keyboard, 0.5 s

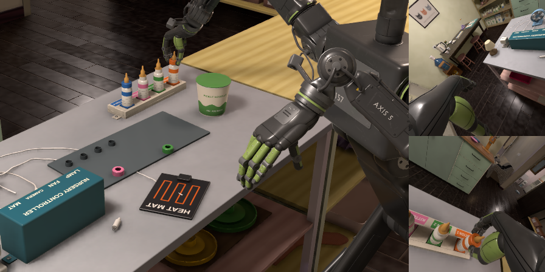R -67 874 2096, -1 100 0, -65 -1 76, 24, tips 15 28 124, 24 66 125, 6 67 125, -10 41 57, -22 41 51. L 147 654 1061, 0 100 0, 90 0 43, 96, tips 15 12 123, 21 -106 124, 4 -106 125, -13 -107 122, -28 -104 102. Base. Camera 1840, 2 48 88, 100 -4 0

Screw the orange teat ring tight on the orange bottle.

R> a1 f1 s1 e23 x15 ring 0 2 -1 L> s1
